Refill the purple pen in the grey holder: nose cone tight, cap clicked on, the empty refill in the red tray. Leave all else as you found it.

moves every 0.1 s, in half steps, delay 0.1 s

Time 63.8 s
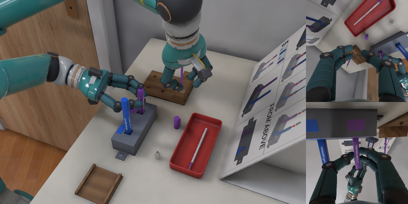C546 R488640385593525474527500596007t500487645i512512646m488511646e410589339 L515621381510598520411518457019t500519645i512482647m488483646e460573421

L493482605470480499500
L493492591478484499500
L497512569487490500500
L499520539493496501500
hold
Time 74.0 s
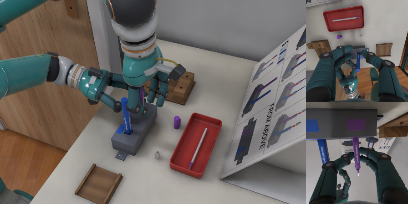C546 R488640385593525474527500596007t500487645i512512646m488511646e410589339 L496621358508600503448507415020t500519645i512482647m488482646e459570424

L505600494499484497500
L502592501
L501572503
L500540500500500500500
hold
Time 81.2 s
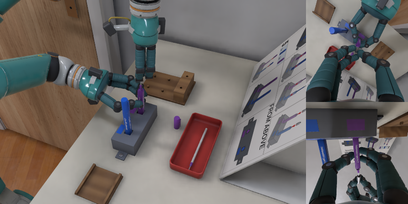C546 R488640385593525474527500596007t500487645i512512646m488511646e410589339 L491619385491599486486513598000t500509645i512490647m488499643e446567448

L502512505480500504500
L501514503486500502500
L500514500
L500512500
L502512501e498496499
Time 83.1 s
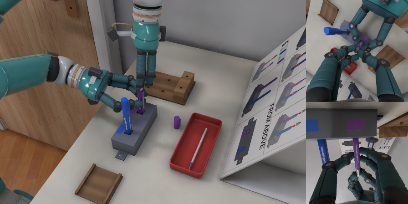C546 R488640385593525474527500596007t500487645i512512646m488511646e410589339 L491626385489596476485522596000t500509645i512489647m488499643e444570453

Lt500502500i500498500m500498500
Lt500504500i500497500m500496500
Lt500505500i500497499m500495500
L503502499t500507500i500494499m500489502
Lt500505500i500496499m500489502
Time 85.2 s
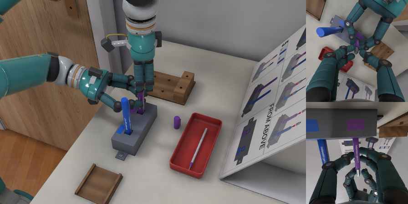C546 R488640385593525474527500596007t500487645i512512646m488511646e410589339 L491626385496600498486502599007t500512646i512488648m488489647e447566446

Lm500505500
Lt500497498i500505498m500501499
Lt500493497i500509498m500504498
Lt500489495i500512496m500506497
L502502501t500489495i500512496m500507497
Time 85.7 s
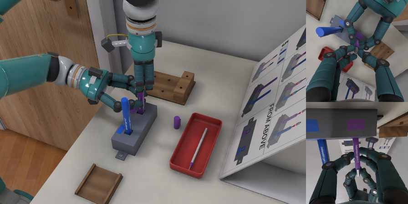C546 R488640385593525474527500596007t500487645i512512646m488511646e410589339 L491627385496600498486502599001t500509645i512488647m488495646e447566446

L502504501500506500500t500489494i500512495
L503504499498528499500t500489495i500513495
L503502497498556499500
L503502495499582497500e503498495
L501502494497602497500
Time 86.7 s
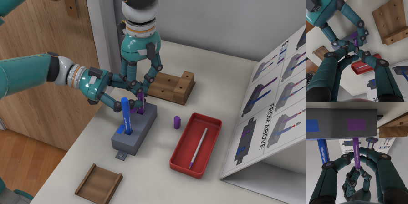C546 R488640385593525474527500596007t500487645i512512646m488511646e410589339 L491627383497600498588504547000t500508645i512489647m488499644e449568445

L494502499497612497500
L496502500496612498500
L495502502496612498500e499506506
L494502504496610498500
L494502504497610497500
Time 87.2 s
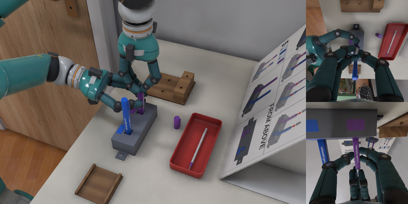C546 R488640385593525474527500596007t500487645i512512646m488511646e410589339 L489627382497600497579501439000t500508645i512489647m488499644e449570447

L496504505497612497500e497504507
L497502507496612498500
L498502508496610498500
L500502509496610498500
L501502507497612497500e497502505
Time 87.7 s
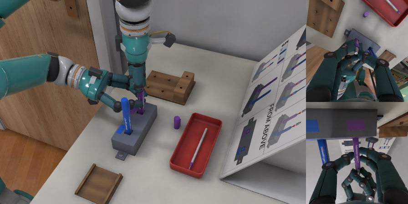C546 R488640385593525474527500596007t500487645i512512646m488511646e410589339 L488627384497600497487496401000t500508645i512489647m488499644e449572449

L503504508497610497500
L503502508496610498500
L506502507496612498500
L506502505497610497500
L506502505497610497500e501500498
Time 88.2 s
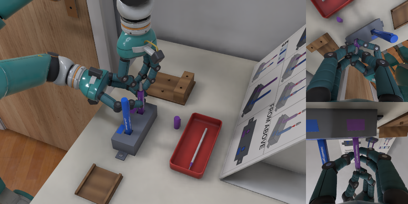C546 R488640385593525474527500596007t500487645i512512646m488511646e410589339 L489627385497600497408496461000t500508645i512489647m488499644e449574449

L507502503496612498500
L507502503498610499500
L508502502499592497500
L506502501497572497500
L504502500498540499500
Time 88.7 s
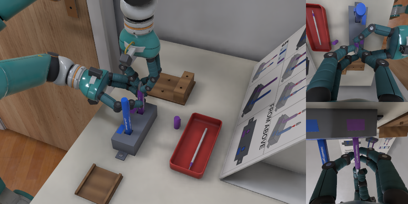C546 R488640385593525474527500596007t500487645i512512646m488511646e410589339 L490627385496600497415498552000t500508645i512489647m488499644e449575449

L504502502
L502502501500502500500
hold
Lt500492496i500510496m500502499
Lt500497499i500503499m500501500
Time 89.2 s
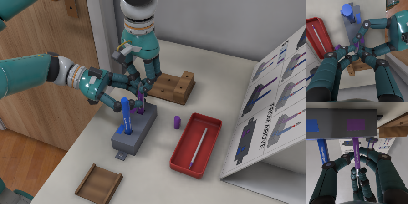C546 R488640385593525474527500596007t500487645i512512646m488511646e410589339 L490627385496600497421499562000t500508645i512488647m488499644e450575449

Lt500501500i500499500m500499500
Lt500502500i500498500m500498500
Lt500503500i500497500m500496500
Lt500504500i500496500m500495500
Lt500508500i500494499m500489501
Li500496499m500489502
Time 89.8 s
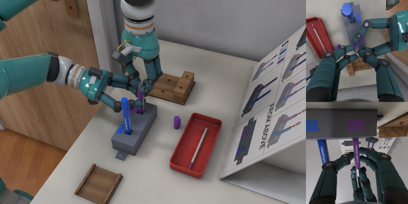C546 R488640385593525474527500596007t500487645i512512646m488511646e410589339 L490627385496600497421499562008t500513645i512483647m488493644e450576449

Li500499499m500491502
Li500501500m500494502
L502502501500496500500m500497501
L502502501502472501500
L500500500501444503500e497494501
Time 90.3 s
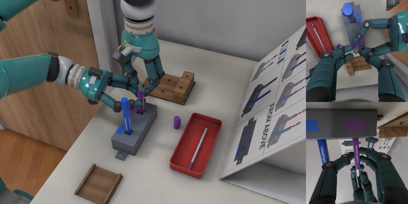C546 R488640385593525474527500596007t500487645i512512646m488511646e410589339 L490627386497600497416499555018t500518645i512482647m488484647e450576449

L498500499501416503500
L496500500504400502500
L496502500505392504500e496490500
L496502498503388503500
L497500497504388502500
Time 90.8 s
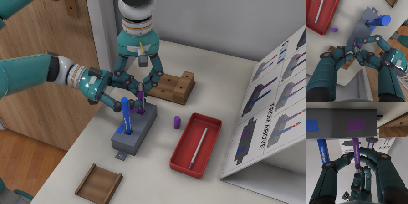C546 R488640385593525474527500596007t500487645i512512646m488511646e410589339 L489627385497600497406496467018t500518645i512483647m488484647e449573449

L497502497503388503500
L498502495503388503500e499494497
L500502496503388503500
L503500495504390502500
L503500493503388503500e502490492
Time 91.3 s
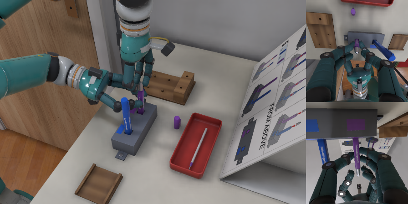C546 R488640385593525474527500596007t500487645i512512646m488511646e410589339 L488627384497600497481497402018t500518645i512483647m488484647e449572449

L503500493503388503500e500486491
L504500495503388503500
L505502498505388504500
L507502499503388503500
L507502499504390502500e498490495
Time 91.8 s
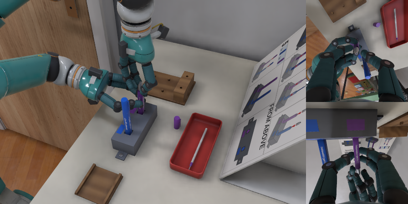C546 R488640385593525474527500596007t500487645i512512646m488511646e410589339 L489627383497600497576501435018t500518645i512483647m488484647e449571447

L507500499503390503500
L507500499503390503500
L508502502505388504500
L507502503503388503500e497488497
L505502503503388503500
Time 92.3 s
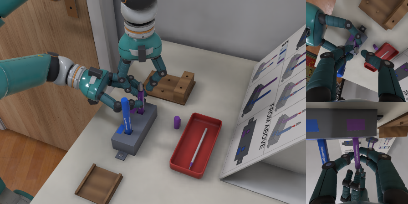C546 R488640385593525474527500596007t500487645i512512646m488511646e410589339 L491627383497600497595504532018t500518645i512483647m488484647e449568445

L505500504503388503500
L504502506503390503500
L504502506504388502500
L502502505505392504500e496490498
L502500505503406503500
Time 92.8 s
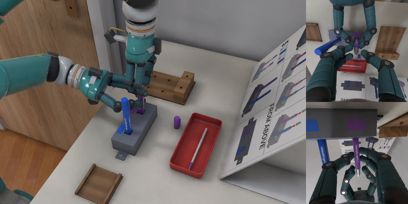C546 R488640385593525474527500596007t500487645i512512646m488511646e410589339 L491627384497600498520503598018t500518645i512483647m488484647e448567446

L501500503502430501500
L501502503502460501500
hold
hold
hold
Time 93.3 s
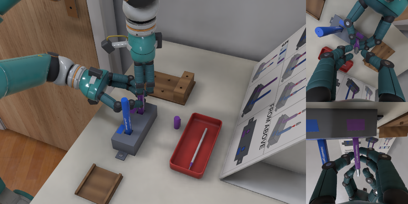C546 R488640385593525474527500596007t500487645i512512646m488511646e410589339 L491627384497600498486502599018t500518645i512483647m488484647e447566446

Lt500495500i500506500m500505500
hold
Lt500495500i500506500m500505500
Lt500495500i500506500m500505500
Lt500495500i500501499m500505500
Lt500495500m500505500
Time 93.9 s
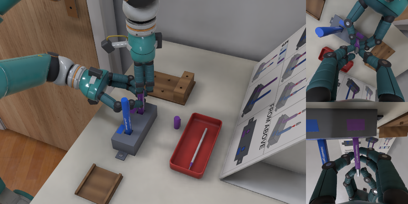C546 R488640385593525474527500596007t500487645i512512646m488511646e410589339 L491627384497600498487502599005t500511646i512488648m488490647e447566446

Lt500501500m500505500
Lt500498499i500505499m500502499
Lt500494497i500509498m500504498
Lt500488494i500512496m500506496
hold
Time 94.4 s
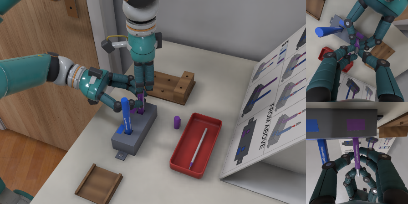C546 R488640385593525474527500596007t500487645i512512646m488511646e410589339 L491627384497600498487502599000t500509645i512489647m488496645e447566446

Lt500489495i500511495m500504498
Lt500490496i500512495
hold
hold
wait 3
L501500498500514500500
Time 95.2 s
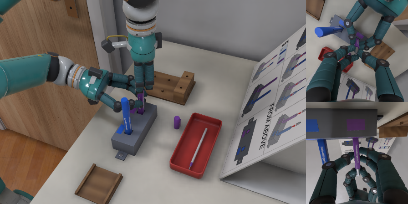C546 R488640385593525474527500596007t500487645i512512646m488511646e410589339 L491627385497600498487502599000t500508645i512489647m488498644e447566446

L501500498498540499500
L502502496496570498500
L502502496496594498500e502500496
L501500494496606498500
L501500494497612497500
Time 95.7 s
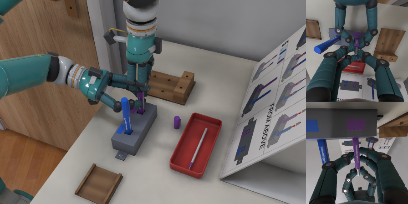C546 R488640385593525474527500596007t500487645i512512646m488511646e410589339 L491627383496600497552504585000t500508645i512489647m488498644e448567445

L498502495497612497500
L497500497496610498500
L496500498496612498500e502504501
L496500498496612498500
L496500500496610498500
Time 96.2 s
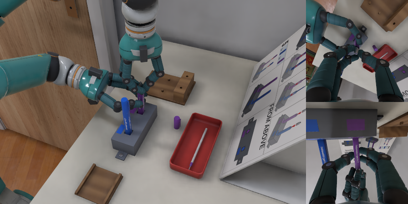C546 R488640385593525474527500596007t500487645i512512646m488511646e410589339 L490627382496600497600504497000t500508645i512489647m488498644e449569445

L495502502495610496500
Rt500515494i500491497m500487494 L495500502495610496500e497502505
L497500503496612498500
L498502504496610498500
L497502505496610498500
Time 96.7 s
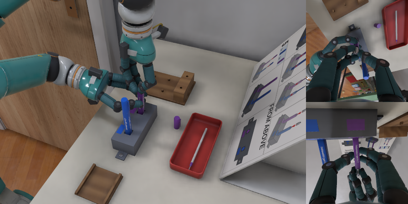C546 R488640385593525474527500596007t500487645i512512646m488511646e410589339 L489627383496600498548500413000t500508645i512489647m488498644e449571447

L497500505497612497500e497504505
L499500506497614497500
L501500507496612498500
L503502508496610498500e500506504
L504502506495610497500
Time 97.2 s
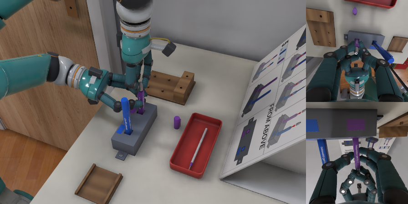C546 R488640385593525474527500596007t500487645i512511646m488511646e410589339 L488627384496600498448497414000t500508645i512489647m488498644e449573448

L504500506496612498500
L506502505496614498500e499502502
L507502503496610498500
L507500503496610498500
L508502502496610498500t500491496i500513494
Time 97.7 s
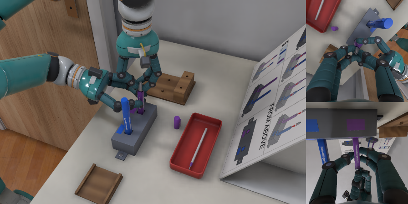C546 R488640385593525474527500596007t500487645i512511646m488511646e410589339 L489627385496600498400497502000t500508645i512489647m488498644e449574449

L506502501496602498500
L506500501496584498500e500500500
L504500500498556499500
L503500499498526499500
hold
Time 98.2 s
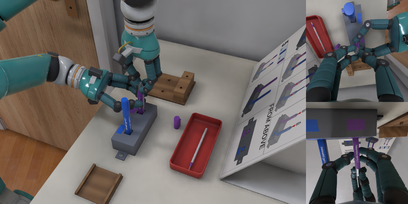C546 R488640385593525474527500596007t500487645i512511646m488511646e410589339 L490627385497600498421499562000t500508645i512489647m488498644e450575449

hold
Lt500493497i500510496
Lt500498499i500503499m500501500
Lt500501500i500499500m500499500
Lt500502500i500498500m500498500
Lt500503500i500497500m500496500
Lt500504500i500496500m500495501
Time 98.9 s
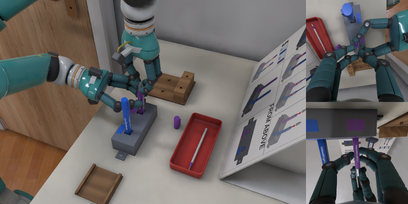C546 R488640385593525474527500596007t500487645i512511646m488511646e410589339 L490627385497600497421499562002t500511645i512486647m488497644e450575449

Lt500507500i500494500m500489502
Li500497500m500489502
hold
Lm500495501
L502502501500496500500i500501500m500497501
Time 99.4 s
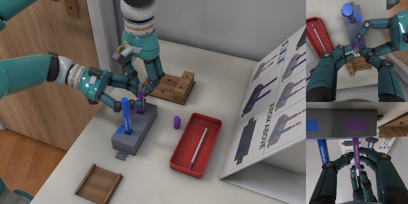C546 R488640385593525474527500596007t500487645i512511646m488511646e410589339 L490627385497600497421499562017t500518645i512482647m488485646e450575449

L502502501502472501500
L499502502504444502500
L497500501504418502500
L496500500504398502500e495490502
L496500498503390503500
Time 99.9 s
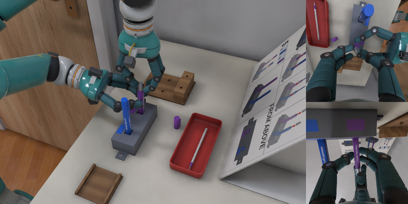C546 R488640385593525474527500596007t500487645i512511646m488511646e410589339 L489627385497600498400497507018t500518645i512483647m488484647e449574449

L497500497503390503500
L497502497504390502500
L497500497504388502500e496488498
L498500495504388502500
L499500493503388503500
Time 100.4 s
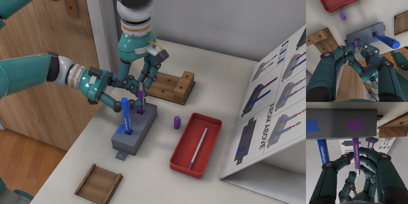C546 R488640385593525474527500596007t500487645i512511646m488511646e410589339 L488627384497600498443497418018t500518645i512483647m488484647e449572448

L501502494503388503500
L504500495504388502500
L504500495504388502500e498488495
L504502495503388503500
L504500495503388503500
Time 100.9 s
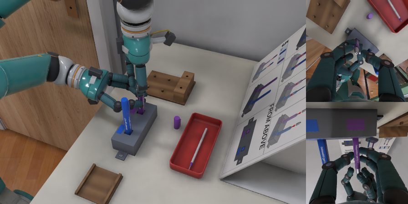C546 R488640385593525474527500596007t500487645i512511646m488511646e410589339 L488627383496600497542499409018t500518645i512483647m488484647e449571447

L505502498505388504500
Rm500488495 L507500499505388503500e499488493
L507500499504390502500
L507500499504388502500
L507502503503388503500
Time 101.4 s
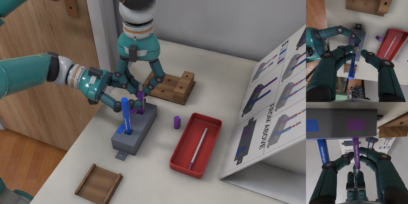C546 R488640385593525474527500596007t500487645i512511646m488511646e410589339 L490627382496600498600503492018t500518645i512483647m488484647e449569446

L507502503503390503500
L507502503505390503500e495486496
L505500504505388503500
L505500504503388503500
L504502506503390503500
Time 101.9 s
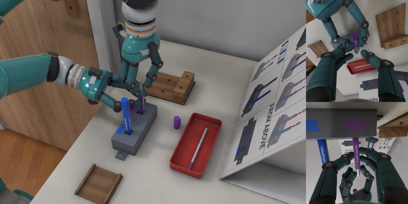C546 R488640385593525474527500596007t500487645i512511646m488511646e410589339 L491627383496600498557504582018t500518645i512483647m488484647e448567445

L504502506503392503500
L502500505504406502500e496492500
L501500503504428502500
L499500502502460501500
L502502501
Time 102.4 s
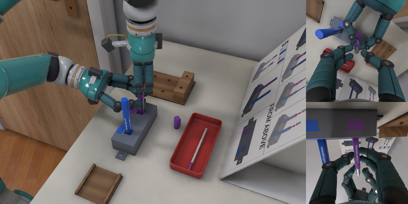C546 R488640385593525474527500596007t500487645i512511646m488511646e410589339 L491627384497600498487502599018t500518645i512483647m488484647e447566445

L502502501500498500500
hold
hold
Lt500496500i500505499m500504500
L501502503t500495500i500506500m500505500
Lm500505500
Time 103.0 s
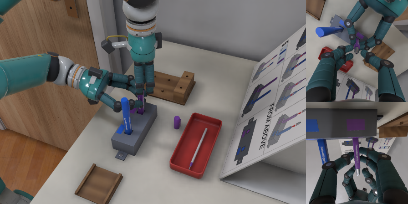C546 R488640385593525474527500596007t500487645i512511646m488511646e410589339 L491627384497600498486502599014t500516645i512485647m488485647e447566446

Lt500495500i500505500m500505500
Lt500495500i500501499m500505500
Li500500499m500505500
Lt500495500m500506500
Lt500498499i500504499m500502499
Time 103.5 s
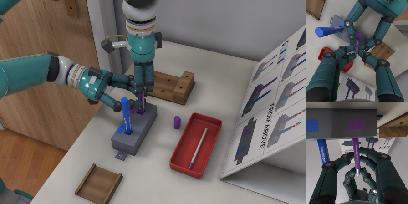C546 R488640385593525474527500596007t500487645i512511646m488511646e410589339 L491627385497600498486502599003t500510646i512486647m488493647e447566446

Lt500495497i500508498m500504498
L501500498500504500500t500491495i500512496m500505496
L501500498500528500500t500490495m500506497
L502500496498556499500i500511496
L503500495496582498500
